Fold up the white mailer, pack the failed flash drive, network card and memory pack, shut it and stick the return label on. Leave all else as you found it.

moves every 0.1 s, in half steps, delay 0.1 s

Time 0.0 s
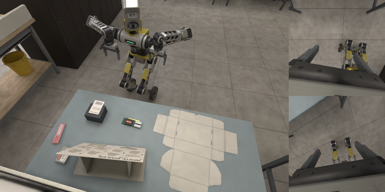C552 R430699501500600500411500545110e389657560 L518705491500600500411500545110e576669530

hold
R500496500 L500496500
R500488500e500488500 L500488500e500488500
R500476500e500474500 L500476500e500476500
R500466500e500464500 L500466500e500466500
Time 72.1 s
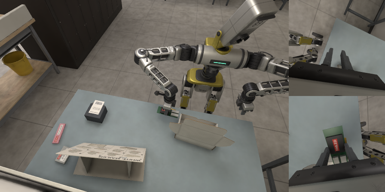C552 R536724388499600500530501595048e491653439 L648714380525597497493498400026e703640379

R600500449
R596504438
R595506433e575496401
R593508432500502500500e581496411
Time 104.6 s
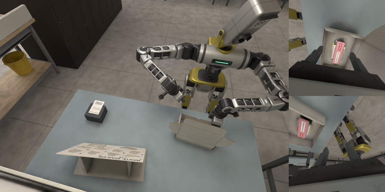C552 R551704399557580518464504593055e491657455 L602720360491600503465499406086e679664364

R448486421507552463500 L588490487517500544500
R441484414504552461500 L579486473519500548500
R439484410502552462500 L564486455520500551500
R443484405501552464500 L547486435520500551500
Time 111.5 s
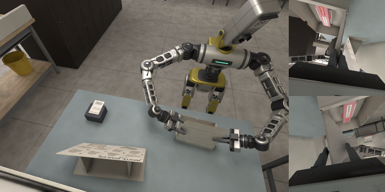C552 R555712349585542469534500594055e498669435 L589712336415542530467500406008e688686370

hold
hold
R500500500
R500500500500502500460
R500500500500500500460
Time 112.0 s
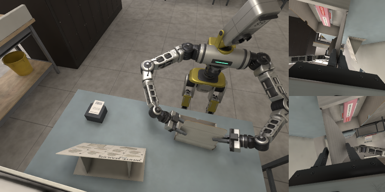C552 R555712349585542469534500594055e498669435 L589712336415542530467500406008e688686370

R500500500500500500460
R502500501500500500490
R502500501500500500494
R502500501500500500494
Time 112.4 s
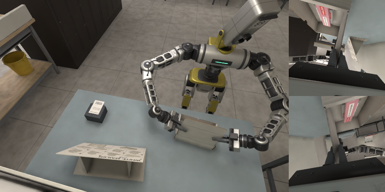C552 R555712349585542469534500594009e498669435 L589712337415542532465500406008e687686370

hold
R503500500
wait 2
R503500500500502500534
hold
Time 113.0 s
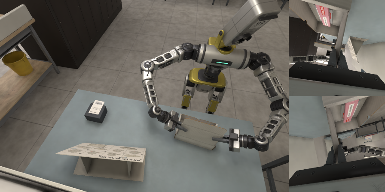C552 R555712349585542469534500594008e498669435 L589712337415542532465500406008e687686370

hold
hold
R487494505
R457480519
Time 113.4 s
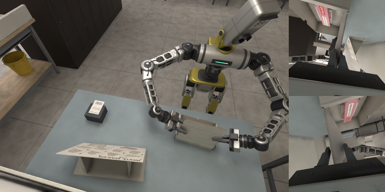C552 R555712349585542469534500594042e498669435 L589712337415542531466501406008e687686370

R435466525499500502500
R431454527501500506500
R447436512505500513500
R477414488510500527500e505432489
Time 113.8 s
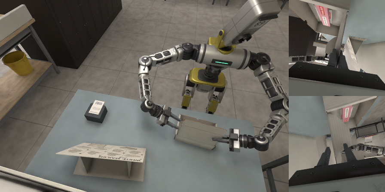C552 R541701354583547469534500594042e494664443 L589712337415542530467500406008e688686370

R502404470515498540500
R517408463519498548500
R525428461523500553500
R535458461527500559500
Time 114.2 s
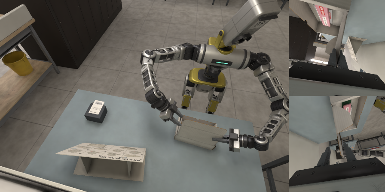C552 R542683348565572477534499594042e499649435 L589712337415542531467500406008e687686370

R542480461529498563500
R543488464529496563500
R542496469528496557500
R539516474526498550500
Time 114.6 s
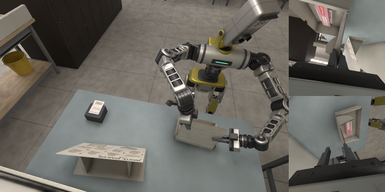C552 R551678340525597497533494594042e521634415 L589712337415542531467500406008e687686370

R534530490518498537500
R525536520507498517500e513490499
R517538544503500502500
R518540554511500495500
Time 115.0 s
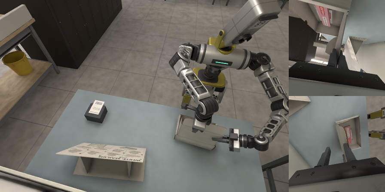C552 R558684341503600508534491594042e538632405 L589712337415542531466500406008e687686370

R520550551520500492500
R518564540531500488500
R513570524535500486500
R505566506535500486500
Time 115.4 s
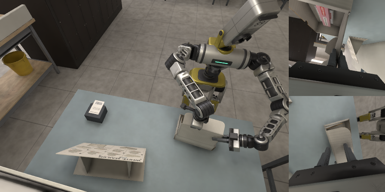C552 R561694351509596526533472590042e533635406 L589712337415542531466500406008e687686370

R503554500528500488500
R503558500
R497504493500500500500 L496504495500500500500
R497504493500500500500
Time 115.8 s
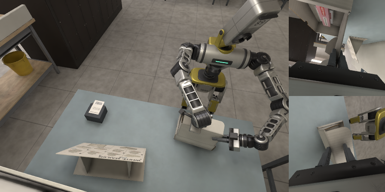C552 R561695351513591539532459585040e541644400 L589712337415542531466499406008e687687370

R500506497501500496497
R502506501 L501504498501498498500
hold
hold
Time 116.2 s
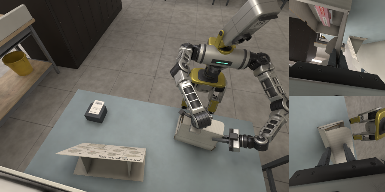C552 R561695350514591539532458585040e541644400 L588712337415542531465498406008e687687370

R500500493500498497500
R502500487501496496500
R504512491500496497500
R504522498
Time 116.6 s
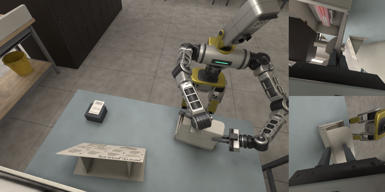C552 R561695349514590540530457585040e543645398 L588712337415542531466499406008e687687370

R502530501
R503536500501500498500
R501534498
R501532498501500498500
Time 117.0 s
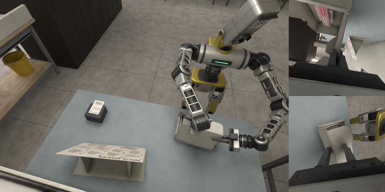C552 R561701350514590541530456585040e542648398 L589712337415542531465499406008e687687370

R501522498
hold
hold
L500504497501498498540
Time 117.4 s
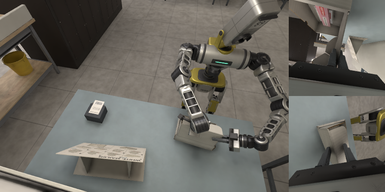C552 R561702350515590542530456585039e543649398 L589712337415542531465499406008e687687370

L500504497501498498540
L498502499501500498536
hold
hold
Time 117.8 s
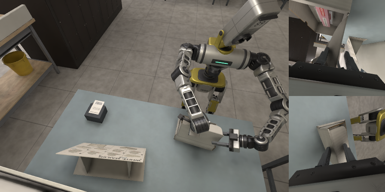C552 R561703350514589542529455584039e542649398 L589713337415542531466499406055e687687370

hold
L504500498
L527496493500498500500
L553492484
L568492480503498500500
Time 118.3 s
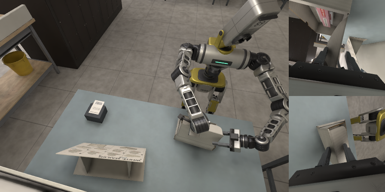C552 R561703350515589542529455584039e542649398 L593712336415543530466499406055e691686371

R501506498497500500500 L569494483503498500500
R504508508488500503500 L561500494501498498500
R509510519478500506500 L553508508
R510510524473500507500 L550510513
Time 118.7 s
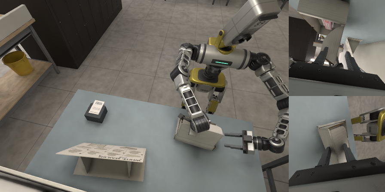C552 R562703351513591539530459586040e539646400 L606711333414543529468501405055e698685373

R511516530469500510500e442448547 L548514515
R513520537462500512500 L548516519
R514526542456500513500 L539516518
R516534543453500513500 L519510508
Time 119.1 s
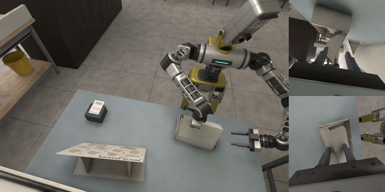C552 R564705358505598517532483593040e526635410 L617714337415543529468501405055e708686378

R514540542452500515500
R514544539451500517500e487480525 L500500497
R513544537454500516500e488506506
R512542531459500513500e496516492
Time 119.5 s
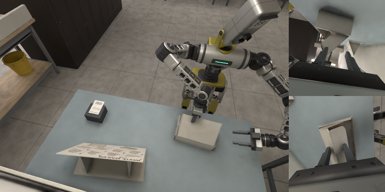C552 R567713368493598481532521592040e521627419 L619715338415543530468501405055e710686379

R510540524462500512500e511520478
R508538520465500512500e512536469
R508540516470500508500e507552466
R508546513477500505500
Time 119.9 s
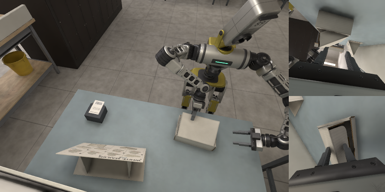C552 R569722374483586453528550582040e522633415 L619715338415543530468501405055e710686379

R506542509485500504500
R503524502
hold
hold
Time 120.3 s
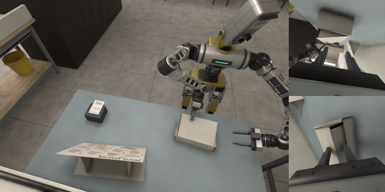C552 R571730376481579442526561575040e524642409 L619715338415543530468501405055e710686379

R500506500512500497515
R500510503522500494500e478502514
R500510503526502491500e468514517
R501508506527500490500
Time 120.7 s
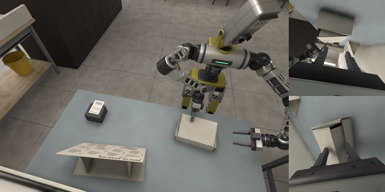C552 R571731376483584449527554580055e522642410 L619715338415543530468501405055e710686379

R501510506527500490500
R502510504526500491500
R500508503523500492500
R500508503521500491500
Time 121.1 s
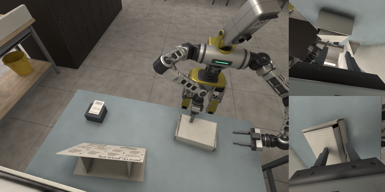C552 R571733377489594468531534589055e518643412 L619715338415543530468501405055e710686379

R500508503521500491500
R500508503522500494500
R500510503519500494500
R502512501515500496500
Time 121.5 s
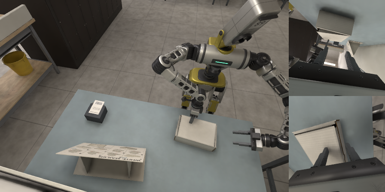C552 R571734378495599484533517593055e517644413 L619715338415543530468501405055e710686379

R500512500513500495500
R500510500513500495500
R500510500512500497500
R500510500511500495500
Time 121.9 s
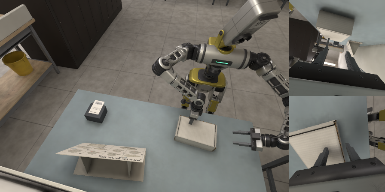C552 R572736378499600495533505594055e517647412 L619715338415543530468501405055e710686379

hold
R502508501 L500502500
hold
hold
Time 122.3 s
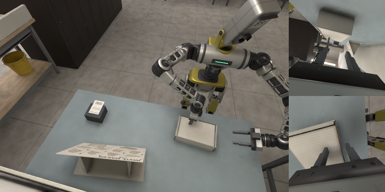C552 R572736378501600499533501594055e517648412 L619715338415543530468501405055e710686379

R489476505502506497500e486482517 L500494500500500500460
R470446511501514491500e463470545 L501486498500500500460
R439444520496530482500 L500480500500500500460
R412460530493546473500 L499482502500500500481
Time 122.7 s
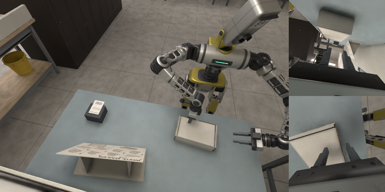C552 R567729380505600499541499591055e508644423 L620713338415543529468501405011e710685379

R400468534492554470500 L497480498
R398470533492554470500 L499480494500498497500
R398472533492554470500 L499488487500496493500
R395476533492554470500 L498496479498494489500
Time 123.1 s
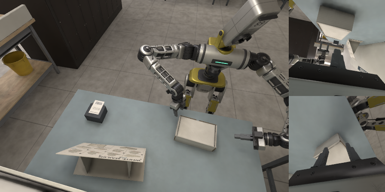C552 R548723386523597488569493572055e494649449 L619709337415544529468501405000e710684378

R392482534490556469500 L497502476497494488500
R391488535488558469500 L497508476497494488500
R391496535488558469500 L499510474498494486500
R391500535488556469500 L497510473498494486500
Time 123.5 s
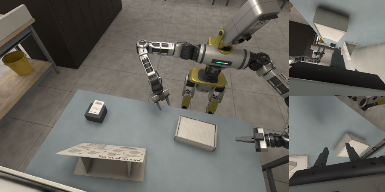C552 R524718394536587467590477538055e492663483 L619709332418551524473502404000e708681376

R390502534487556471500 L497510473498494486500
R390500534487558471500 L499508474498492486500
R392500534487558471500e537536558 L499508474495492487500
R392502534484558471500e537538548 L499510474495494487500
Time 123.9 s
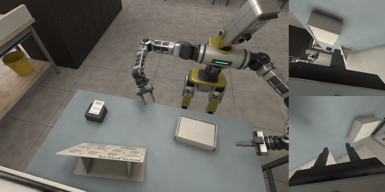C552 R500718402535574442590457501055e499672503 L618711327423560519478503403000e704679373

R391502532483558473500e534534539 L499510474498494486500
R391502532481556474500e527530527 L499508474498494486500
R392502534481556474500e523528519 L499508474497492488500
R391500535480558473500e520526514 L499510474497492488500
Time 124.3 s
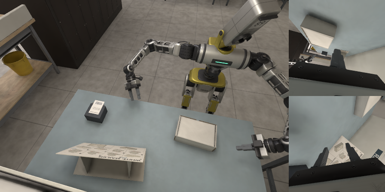C552 R475718409519558421572437471055e507680511 L618713321429569514483502402000e700676371

R391502535480558473500e514528505 L499508474498494486500
R390504534480558473500e510526500 L499508477498494486500
R390504534479558475500e506524495 L499506477497494488500
R391506535479558478500 L500506480497494490500
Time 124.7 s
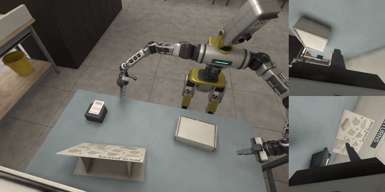C552 R451718417492543410540419457055e510686513 L618715315436576509488502401000e695674369

R391506535476558478500 L500506483497496490500
R392508534476556478500e494522478 L500506486499496492500
R406508531480550480500e489514477 L499504487499496494500
R425504525484540484500e490506480 L498502489498498496500
